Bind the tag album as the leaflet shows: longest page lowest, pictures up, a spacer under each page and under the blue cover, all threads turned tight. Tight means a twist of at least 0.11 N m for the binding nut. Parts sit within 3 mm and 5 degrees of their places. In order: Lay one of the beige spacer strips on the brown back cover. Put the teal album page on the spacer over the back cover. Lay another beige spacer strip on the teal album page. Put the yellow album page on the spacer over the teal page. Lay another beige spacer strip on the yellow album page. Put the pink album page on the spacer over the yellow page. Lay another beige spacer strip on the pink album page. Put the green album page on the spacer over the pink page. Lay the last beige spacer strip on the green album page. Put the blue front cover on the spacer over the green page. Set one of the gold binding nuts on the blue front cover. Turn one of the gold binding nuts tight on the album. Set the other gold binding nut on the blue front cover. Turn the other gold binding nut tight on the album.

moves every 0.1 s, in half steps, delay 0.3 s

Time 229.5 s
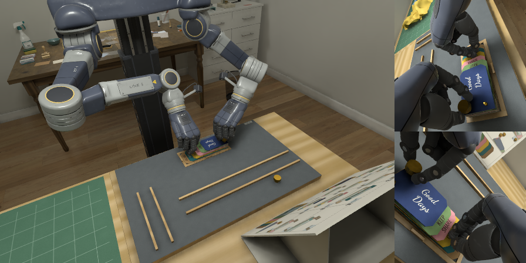C538 R488630391491599495556501417000t515541624i523548625m506549625r490543558l478540553e415569369 L517625399499600499574501567002t502466625i529442626m507455569r490459562l478459556e555602483

Lt514505500i488495500
Lt509500499i492500499
Lt504494499i497506499
Lt502489498i501512498
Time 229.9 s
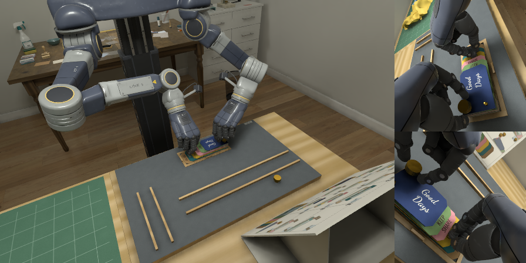C538 R488630391491599495556501417000t515541624i523548625m506549625r490543558l478540553e415569369 L517625399499600499574501567011t507472625i523436626m507455569r490459562l478459556e555602483

Lt501488498i502512498
Lt498490498
Lt497490498i502511497
Lt497489497i503511496
